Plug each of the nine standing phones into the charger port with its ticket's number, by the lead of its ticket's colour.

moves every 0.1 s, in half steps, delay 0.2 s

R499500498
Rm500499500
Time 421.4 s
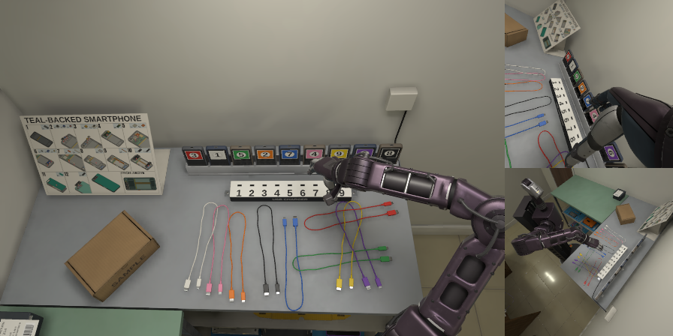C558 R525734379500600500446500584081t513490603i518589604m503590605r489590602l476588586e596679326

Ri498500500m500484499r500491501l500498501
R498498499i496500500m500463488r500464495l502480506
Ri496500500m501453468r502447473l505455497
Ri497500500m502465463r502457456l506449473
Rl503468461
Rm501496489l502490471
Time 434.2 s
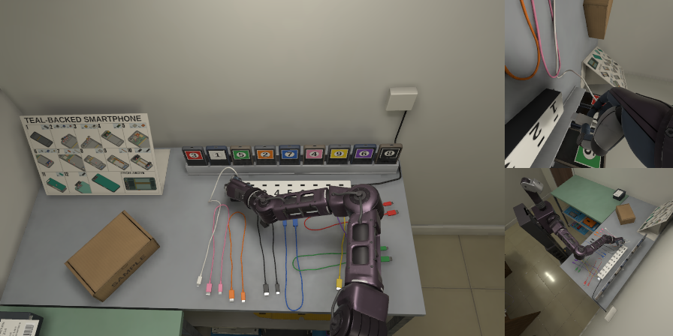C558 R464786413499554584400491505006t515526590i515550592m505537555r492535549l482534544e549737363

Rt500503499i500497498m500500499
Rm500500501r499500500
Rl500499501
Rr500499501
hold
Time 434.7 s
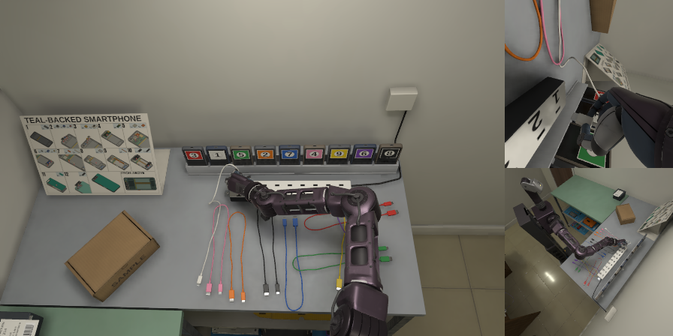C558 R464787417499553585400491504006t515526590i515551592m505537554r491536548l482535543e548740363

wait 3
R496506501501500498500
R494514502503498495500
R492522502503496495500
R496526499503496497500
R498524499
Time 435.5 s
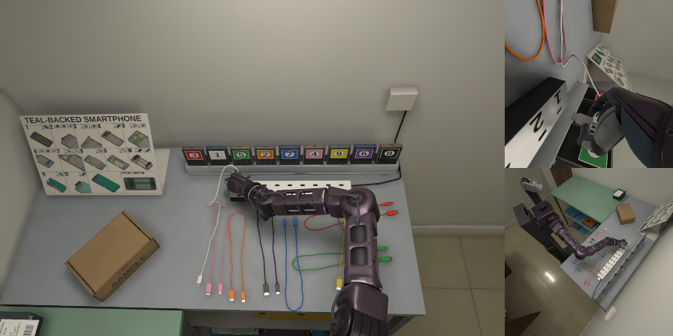C558 R464788418500552585400493504006t515526590i515551592m505537555r492535548l481534544e547741363

R499520498
hold
R499504498
hold
hold
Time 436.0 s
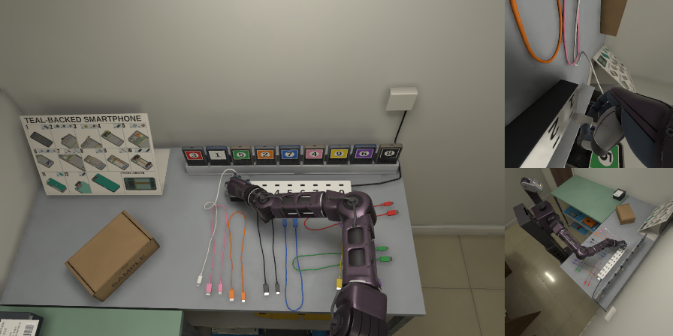C558 R463794418499551586400494502006t515526590i515551592m505537555r492535548l481534544e546745362

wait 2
R499500498
R499502498499498498500
R499504498
R499504498
hold
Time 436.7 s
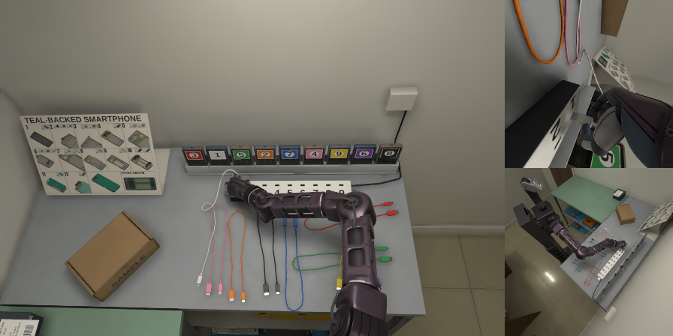C558 R463794418498551586400495501006t515526590i515551592m505537555r492535548l481534544e546745362

hold
Rt501504499i501495498
Rt501505499
Rt501505498i501494497m500500499r500501499l501501499
Rt502513494i502487493m501500500r500501500l501500500
Rt504523486i505479484m500500501r500500501
R502502499501500504500t505530477i504473474m500500501r499500500
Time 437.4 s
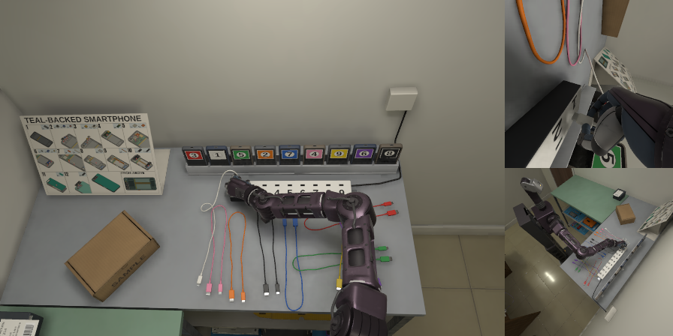C558 R463795418498552586400495501005t515526590i515551592m505537554r492536548l482535544e546745362

R504506499502500508500t506530476i500473474m500500499r500500499l500501500
R506506498501500510500t506527480i504474478m500500498r500501498l500501499
R504508499499500511500t506525482i505474479
R504510499501500510500t506526480i506471476l500500499
R502512499t507528476i507470472
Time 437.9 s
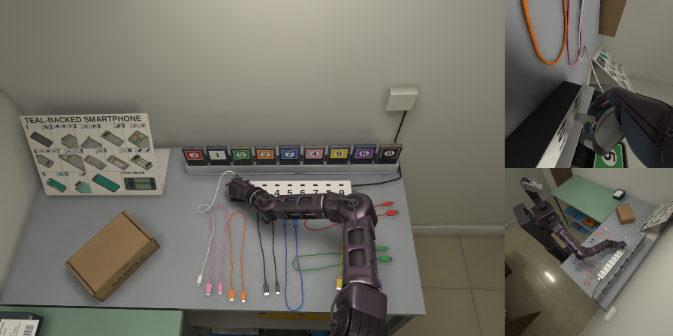C558 R464795418496551586401490501004t513529590i516553592m506537554r492536547l482535543e546746362

Re496498501
hold
Rt508526478i508468471
hold
hold
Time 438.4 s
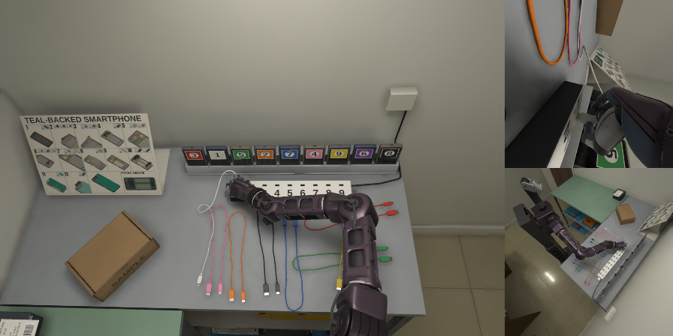C558 R464796418494550586401486501003t512531589i515555592m506537553r492536547l482535543e547746362

R502510499499492498500
R504514499499486498500
R506516498499486498500
R503516497t508525480
R499514498498510501500
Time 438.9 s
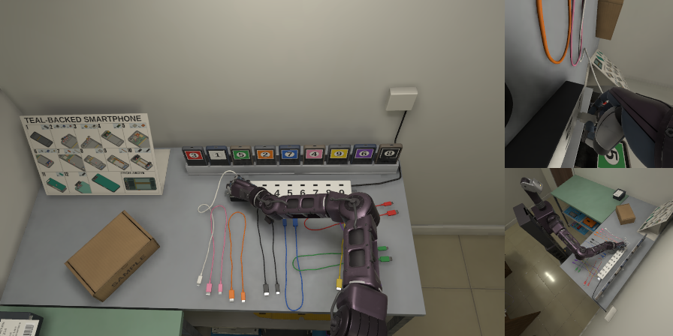C558 R464797418489550586401486495002t512532588i515556592m506537553r492536547l482535543e547745362

R499512498498524501500t507522483i509465469
R499510496
R499512498499506498500
R499512498499498498500
hold
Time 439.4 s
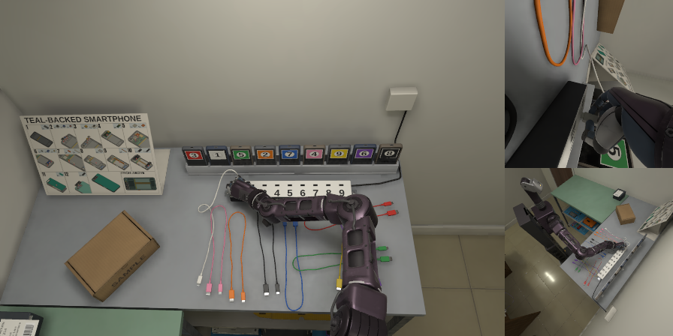C558 R465798418496550586401485504002t512533588i514558592m506537553r492536547l482535543e546747362

hold
R499504498t505518488i507470480
R499500498t502507497i502488496
R499498498500500500500t500499500i500501500
Rt500498500i500503500
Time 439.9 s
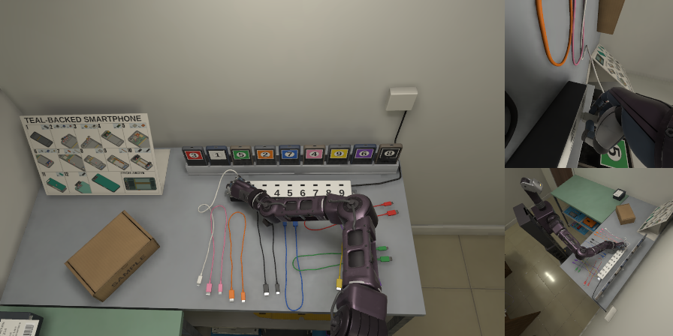C558 R465798418495550586401486503002t512533588i514557592m506537553r492536547l482535543e546747362

R500496500501500498500
R498490501503500495500t500499500
R496482499504500493500
R494478500505500490500t500495501i500499500m500500502r500500501l500500501
R492474502505500488500t501494502i500496500m500500505r500498505l501498502
